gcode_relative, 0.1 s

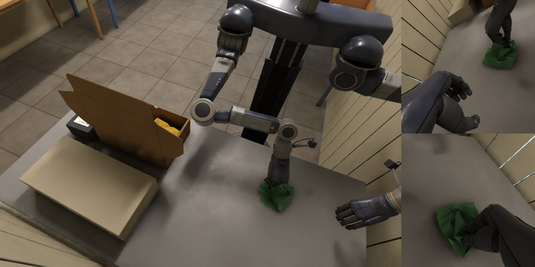R 387 133 817, -7 -2 -100, 95 32 -7, 0, tips 14 45 125, 22 53 126, 2 47 125, -13 47 121, -28 49 109. L 452 364 902, 0 0 -100, -53 85 0, 40, tips 15 -19 124, 21 -74 126, 4 -74 126, -12 -75 122, -27 -77 109. Base. Camera 858 -24 1642, -55 -21 -81, -40 92 4

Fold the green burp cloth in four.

T1 G91 G1 X1.1 Y-0.9 Z3.7 A0.0 B-0.5 C1.1 S0.0
